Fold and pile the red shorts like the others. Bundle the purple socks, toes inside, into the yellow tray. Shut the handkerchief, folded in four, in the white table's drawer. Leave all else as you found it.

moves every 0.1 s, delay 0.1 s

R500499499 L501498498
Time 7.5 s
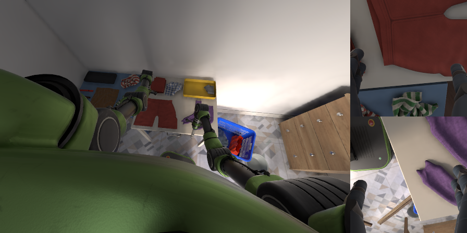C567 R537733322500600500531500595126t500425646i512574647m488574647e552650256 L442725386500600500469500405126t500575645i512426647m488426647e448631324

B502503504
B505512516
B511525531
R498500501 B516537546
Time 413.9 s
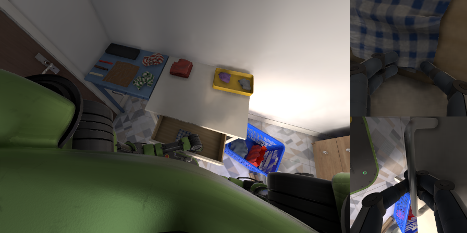C567 R521732264519579559523438575000t500502642i512502646m488503645e592647223 L533731285471595509591530473035t500528646i512476647m488476647e451653264

L497475504500500497500t500496500
L494475508499500495500t500494499
L489476512498500493500
L484478516498500492500t500497499
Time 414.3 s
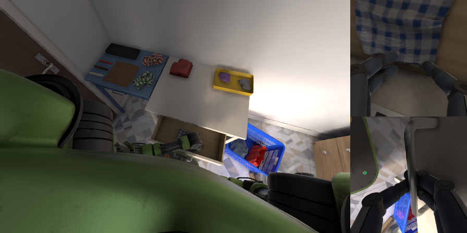C567 R519734264519579559524438575000t500502642i512502646m488503645e590650222 L530728285472596509592529472037t500530647i512476647m488476647e447655263

L480481519498500492500
L477482521498500492500
L475483522498500492500
L473484521498500492500
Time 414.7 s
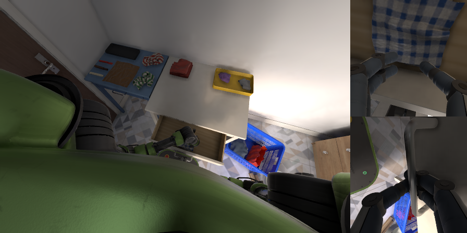C567 R521732264519579559523438575000t500502642i512502646m488503645e592647223 L527718292482598506594519472033t500526646i512476647m488476647e442652259

L473485519498500493500
L473485517498500493500
L473484516498500493500
L473484515498500493500
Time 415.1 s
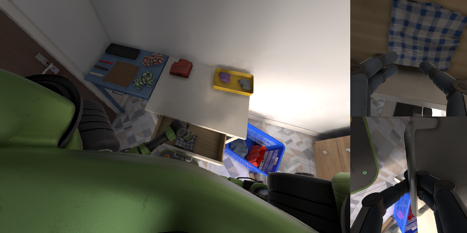C567 R521732264519579559523438575000t500502642i512502646m488503645e592647223 L519713299490599503595510472033t500526646i512476647m488476647e437650252

L473485515498500493500
L472485515499500494500
L472486515499500494500
L471486514499500494500
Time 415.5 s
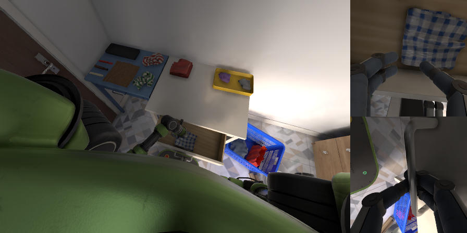C567 R521732264519579559523438575000t500502642i512502646m488503645e592647223 L510709304498600501596502472033t500526646i512476647m488476647e437649244

L473488513499500494500
L477490512499500495500
L482492510499500497500
L486494507499500498500
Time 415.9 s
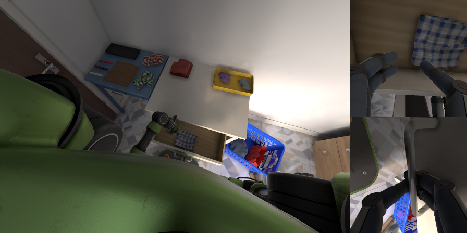C567 R521732264519579559523438575000t500502642i512502646m488503645e592647223 L502705309505600499596495472033t500526646i512476647m488476647e441648238

hold
L495498501
hold
hold
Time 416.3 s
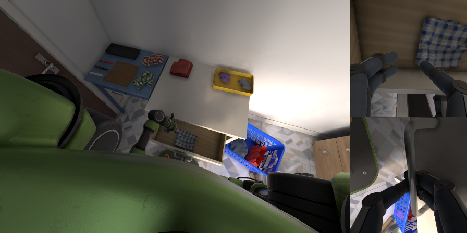C567 R521732264519579559523438575000t500502642i512502646m488503645e592647223 L499703311507600498596493472033t500526646i512476647m488476647e444648237

hold
R499500498 L500499499
R500501499501500500500 L500498500
R500503500502500500500 L499496501501500499500
R501505502503500499500 L499494501
R502507504504500499500 L499493502
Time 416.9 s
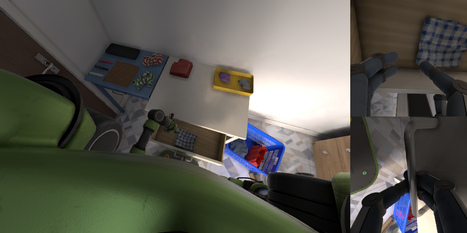C567 R521732265519578559523438575000t500502642i512501645m488502645e592647223 L498703311507600498596493472033t500526646i512476647m488476647e444648237

R502508507504500499500 L499492502501500500500
R503507510505500499500 L499491503502499500500
R504506512505500498500t500510494i500490495m500491495 L498491504
R505503515505500498500t500509495m500491496 L498489504502499499500
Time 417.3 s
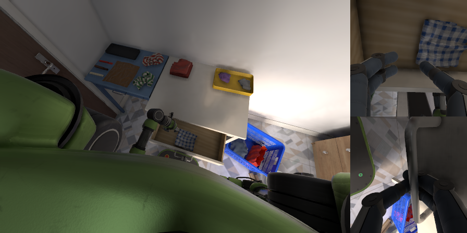C567 R521734267520576562523435572000t500502642i512500645m488501645e591648224 L498701312507600499596493472033t500526646i512476647m488476647e444648238

R506502517505500498500t500511494m500490495 L498488505503499499500
R506499520506500498500t500513492i500488493m500488494 L498487506
R507499524506500498500t500508496i500494497m500495498 L498488506503499499500
R508498527506500498500t500504498i500499499m500500499 L498488508
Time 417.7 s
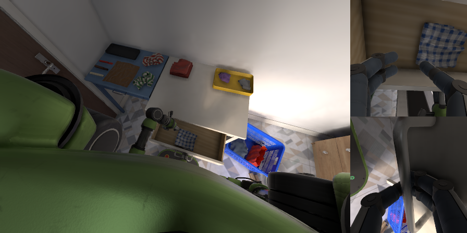C566 R523735272521571567521430568000t500500643i512499645m488499644e590648224 L498697314508600503596493473033t500526646i512476647m488476647e445648237

R508497528506500498500t500502499i500501500m500503500 L498488508503499499500
R508496527506500498500t500499500i500504501m500505501 L498488509
R508496525507500498500t500498501i500506502m500507502 L498488508503499499500
R507496525507500498500t500498500 L498488508503499499500
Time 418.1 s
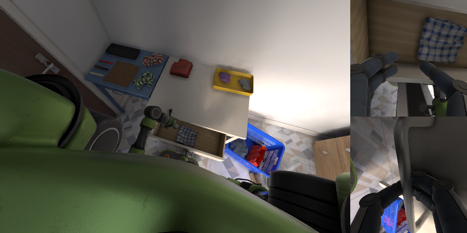C566 R525734279523566571520425563000t500497643i512499645m488499644e589648222 L497693316509599506596493474033t500526646i512476647m488476647e446648237

R507497524507499498500i500506501 L498489508
R507497525507499498500 L498489509503499499500
R507497525507500498500m500508502 L498490509
R507497525507500498500t500498501i500507502 L497490509503499500500
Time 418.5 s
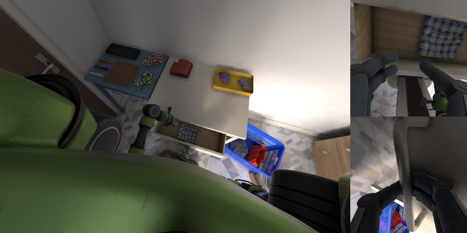C566 R527734285524561576518421558000t500496643i512499644m488499644e587648220 L496690318510599508596492474033t500526646i512476647m488476647e447648238

R507497525507500498500 L497490509503499500500
R507497525507500498500 L497490510503498500500
R507496525507500498500t500497501i500508503m500509503 L497490510
R507496525507500498500 L497491510502498500500
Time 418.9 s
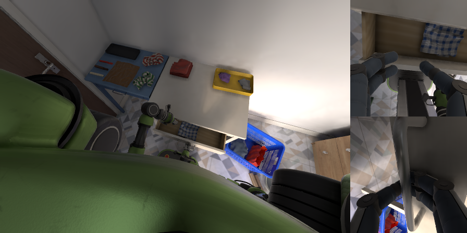C566 R530733292526554580516416551000t500496643i512498644m488499643e585649219 L495686321510599512597493475033t500526646i512476647m488476647e448648239

R507497525507500498500t500497500i500509503m500510503 L497491510502499500500
R507497525508500498500 L497491510503498500500
R506497525508500498500t500497501i500510504m500511504 L497491511
R506497525508500498500t500502500i500506503m500506503 L497491511503498500500
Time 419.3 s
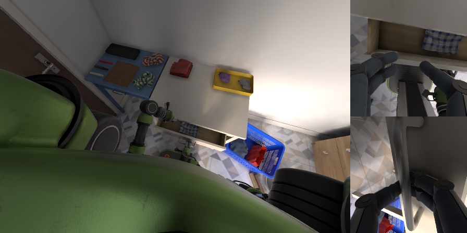C566 R532732299527547584514412545000t500495642i512497642m488498642e583649219 L494683325510598514597493477033t500526646i512476647m488476647e449649240

R506497526508500498500t500514493i500497498m500497498 L497491511
R507497526508500498500t500493504i500510505m500509505 L497491511503499500500
R507497527508500498500t500493504i500509505m500508505 L497492512503499500500
R507497526508500498500t500494504i500508504 L496492512503498500500
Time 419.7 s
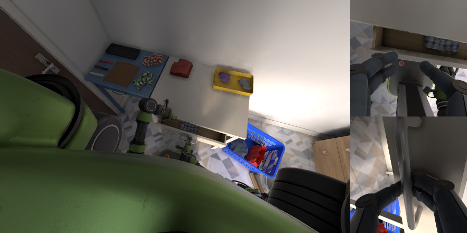C566 R534732305528540587512408538000t500496641i512498643m488499642e580650219 L493680328510598517597494478033t500526646i512476647m488476647e450650242

R507497526507500498500t500496503m500507504 L496492512
R507497527507500498500t500497503 L496492512502498501500
R507497527507500498500t500495502i500505503m500506503 L497492512503499501500
R507497528507500498500t500507496i500496498m500496498 L497493512503499500500
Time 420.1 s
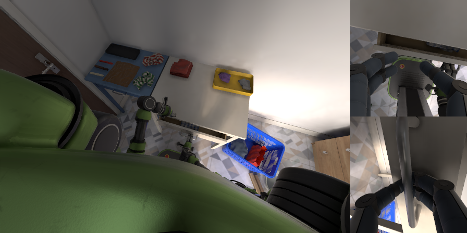C566 R536731312529533590510405531000t500494643i512499644m488499644e577651219 L492678332510597520598494480033t500526646i512476647m488476647e451650244

R507497527507500498500t500518489i500488493m500488493 L496493512503499500500
R507497527t500523485i500484490m500484490 L496494512502498500500
R507497526505500499500t500522487 L497494511502498500500
R506497525504500499500 L497495510
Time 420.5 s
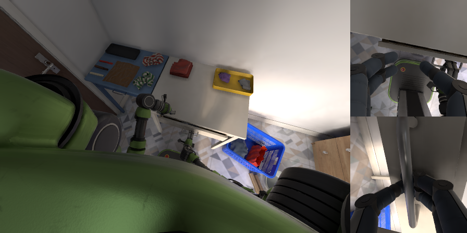C566 R538731319529526592508404525000t500496640i512496643m488497643e573651220 L491675335509597524598495481033t500526646i512476647m488476647e452651246

R505497523504500499500t500520489m500486492 L498496509502499500500
R505497521 L498497508
R504497519503500500500 L498497507
R503497517 L498498505501499500500
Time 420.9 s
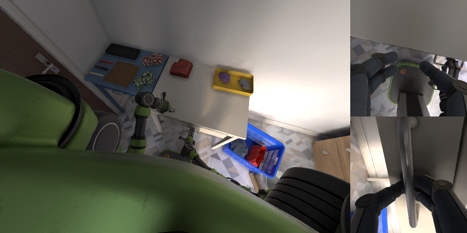C567 R540731324530523593507403522000t500497640i512496642m488496642e570652222 L490674338509596525598496482033t500526646i512476647m488476647e453651248

R503497515502500500500 L499498504
Rt500517490i500488493m500488493
Rt500512494i500492496m500493496
Rt500506498i500497499m500497499
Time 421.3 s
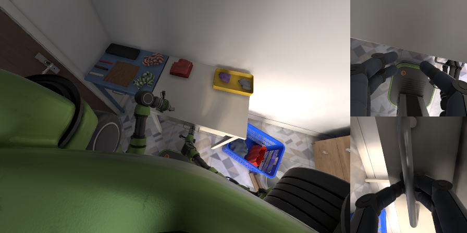C567 R541731327529522593506402521000t500497640i512496642m488496643e569652223 L490673340509596526598496483033t500526646i512476647m488476647e453651249

Rt500500501i500502501m500502501
R500497506t500509496i500494497m500494497
R500498506501500500500t500519488i500486491m500486491
Rt500520487i500485491
R500498506
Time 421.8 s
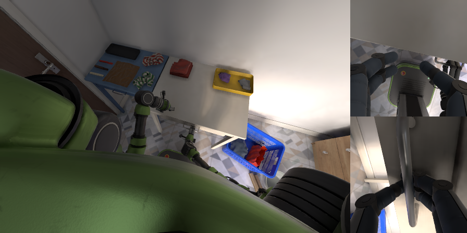C566 R541731328529522593506402521000t500496641i512497643m488497643e569652223 L490673340509596526598496483033t500526646i512476647m488476647e453651249

Rt500519489m500486492
hold
L500500500
L500500501
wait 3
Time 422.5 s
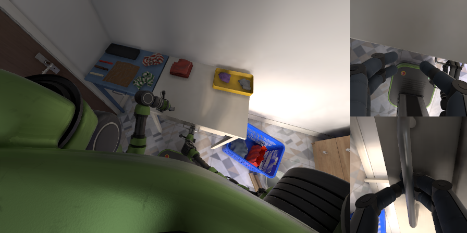C567 R541731328530521593506402521000t500497640i512496642m488496642e569652223 L490673340509596526598496483033t500526646i512476647m488476647e453651249

R500497506
R500497508
R501498509t500517491i500487493m500488493
R501498511t500511495i500492496m500493496
R502498511t500505498i500497499m500497499
R502498512t500514492i500490494m500490494
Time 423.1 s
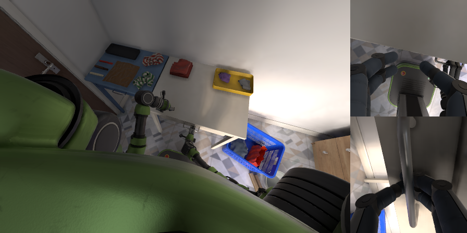C566 R541731328529521593506402520000t500497640i512496643m488497643e568652223 L490673340509596526598496483033t500526646i512476647m488476647e453651250

R502499512t500519488i500486491m500486491
R502499512
R501498511t500519489
R501498510m500486492
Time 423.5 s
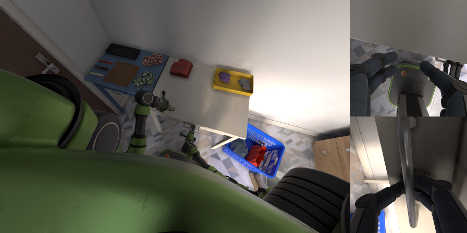C566 R542731330529521593506402520000t500498640i512496642m488496642e567652224 L490673340509596526598496483033t500526646i512476647m488476647e453651250

hold
hold
hold
hold
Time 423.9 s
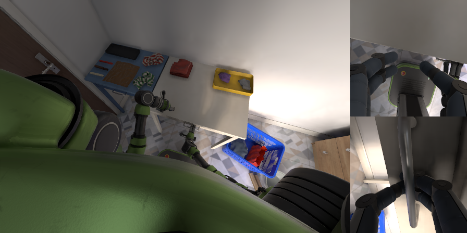C566 R542731331530521593506402520000t500498640i512496642m488496642e567652224 L489673340509596526598496483033t500526646i512476647m488476647e453651250

R500497505t500515492i500490494m500490494
R499497504t500499500i500507500m500506500
R499497503t500480505i500526504m500522504
R498497501t500473505i500532504m500529504
Rt500474506
R498497501i500526505m500527505
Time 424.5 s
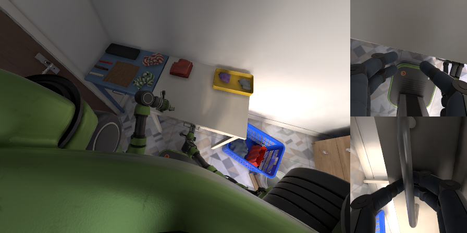C567 R542731330530521593506402520005t500484643i512507642m488506642e567652224 L489673340509596526598496483033t500526646i512476647m488476647e453651249

R499497502i500524504m500525504
R499497503i500524504m500525504
Ri500522504m500524504
Ri500520504m500522503
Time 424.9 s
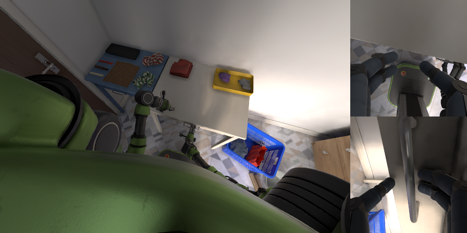C566 R542731329530521593506402520036t500470646i512523644m488523644e568652224 L490673340509596526598496483033t500526646i512476647m488476647e453651249

Ri500519504m500520503
Rm500519503
Ri500518503
hold
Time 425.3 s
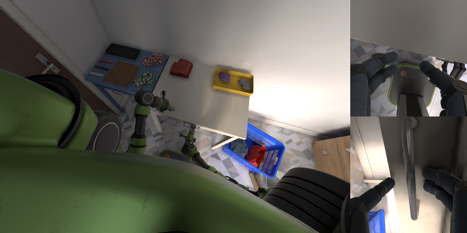C566 R542731329530521593506402520042t500470646i512528646m488530645e568652223 L490673340509596526598496483033t500526646i512476647m488476647e453651250

hold
Rm500515503
Ri500517503
R499496507
R498496503
R496495497m500514503
R493494488i500514502
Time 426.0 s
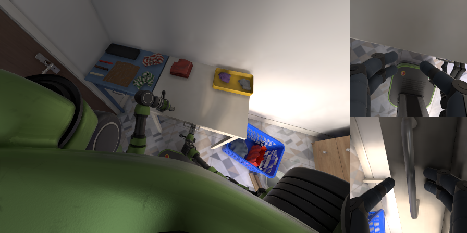C566 R542730328530520593506402519045t500470646i512531647m488532647e568652223 L490673340509596526598496483033t500526646i512476647m488476647e453651250

R490493479i500510501m500508502
R488490470i500505500m500504500
R489488465i500502499m500500499
R494488464497500502500i500491498m500491498
